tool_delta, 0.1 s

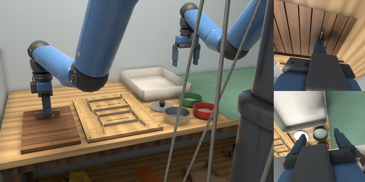R 223 294 1155, 0 100 0, 95 0 33, 94. L -328 413 885, 0 100 0, -35 0 94, 1. Base. Camera 446, 0 35 94, 100 -1 0

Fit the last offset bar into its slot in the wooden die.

R500500500 L495501485500500503499 B500500500
